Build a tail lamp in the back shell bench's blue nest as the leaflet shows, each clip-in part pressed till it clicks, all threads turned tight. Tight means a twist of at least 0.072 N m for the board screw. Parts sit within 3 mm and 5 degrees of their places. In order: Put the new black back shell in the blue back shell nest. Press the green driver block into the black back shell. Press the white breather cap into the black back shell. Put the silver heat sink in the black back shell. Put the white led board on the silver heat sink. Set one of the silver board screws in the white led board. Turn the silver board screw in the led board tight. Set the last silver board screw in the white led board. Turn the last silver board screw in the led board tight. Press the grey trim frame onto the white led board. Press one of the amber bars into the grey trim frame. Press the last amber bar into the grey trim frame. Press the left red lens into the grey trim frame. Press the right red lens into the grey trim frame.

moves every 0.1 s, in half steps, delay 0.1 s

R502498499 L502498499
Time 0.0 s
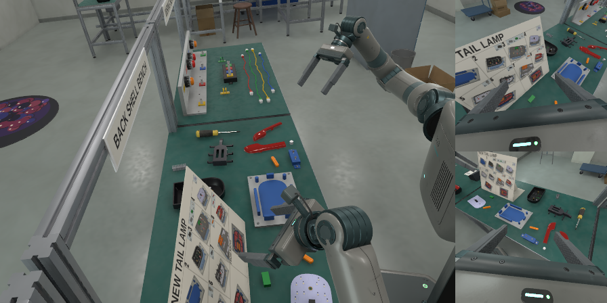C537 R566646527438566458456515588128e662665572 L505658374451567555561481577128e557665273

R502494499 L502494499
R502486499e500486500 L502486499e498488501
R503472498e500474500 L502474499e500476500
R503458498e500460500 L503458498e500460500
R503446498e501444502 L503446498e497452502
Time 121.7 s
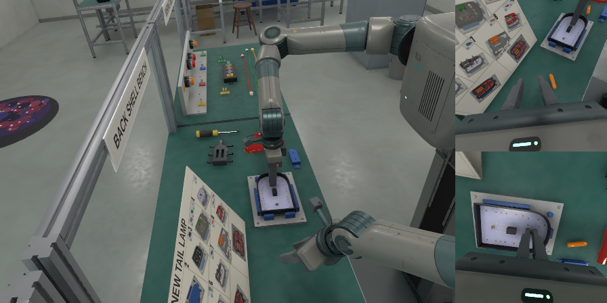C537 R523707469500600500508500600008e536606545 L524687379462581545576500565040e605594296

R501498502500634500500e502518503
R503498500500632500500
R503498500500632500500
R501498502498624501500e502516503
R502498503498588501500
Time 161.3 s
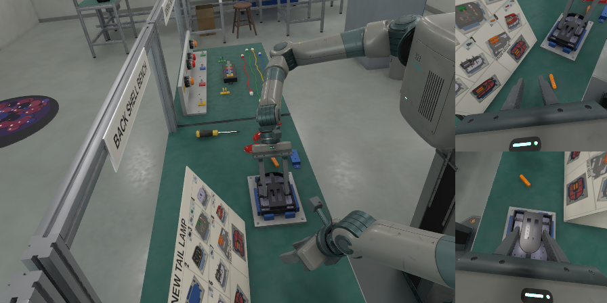C537 R524703450502582443400500497062e548628567 L524686379462581545576500565040e605595296

hold
R502468496500502500500e492480496
R506438484500508500500e487464495
R514432451500520500500
R525450417500534500508
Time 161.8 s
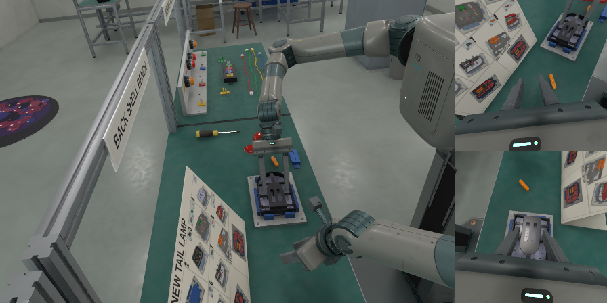C537 R524696448500582443400500501062e547625566 L524687380462581545576500565040e605595296

R532470392502544499500
R534482381500550500507
R534496378500552500500
R535506380500552500500e480562353
R533516384500552500500e490564343
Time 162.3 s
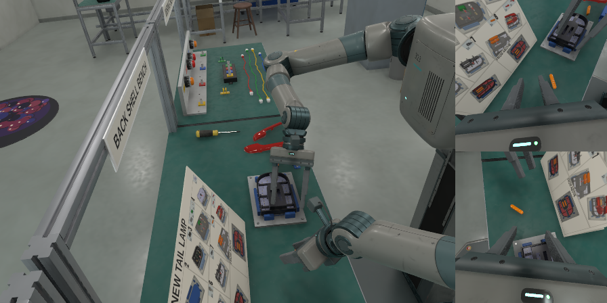C537 R530692423481583448406501534078e540629546 L524687379462581545576500565040e605595296

R533524387500552500500e503564337
R532530389500550500500
R532532399501544502500
R523530432501532502500
R513524466
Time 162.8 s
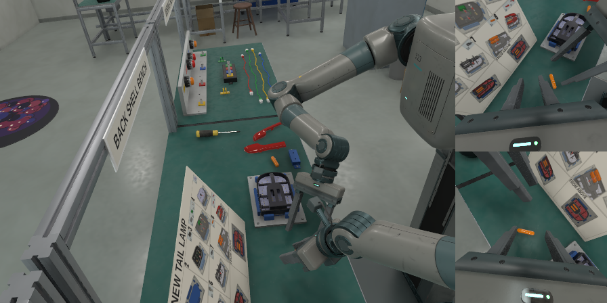C537 R537698398464584459425500566078e540643511 L524687379462581545576500565040e605595296

R504512492498506501500
hold
R502500503
hold
hold
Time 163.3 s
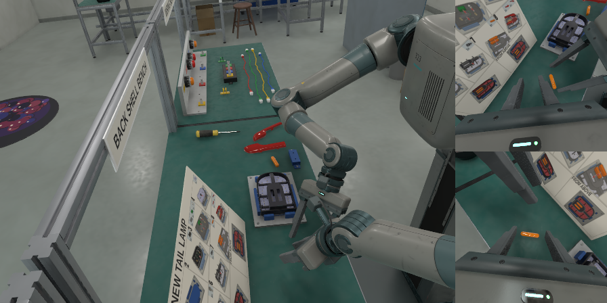C537 R537701395462583460428500570078e543647504 L524686380462581545576500565040e605595296

hold
hold
hold
R496518498
R493538493
R491548491
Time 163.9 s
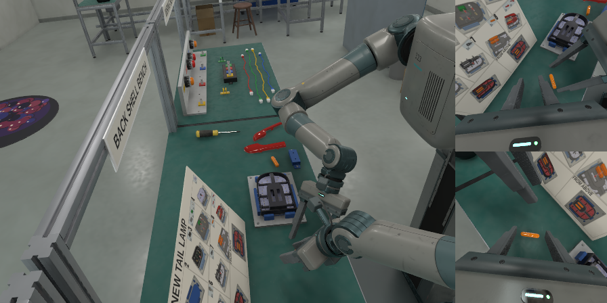C537 R537702395462584460428500570078e543647504 L524687379462581545576500565040e605595296

R495542493
R499536498
R501530502e507510495
R501520502
hold
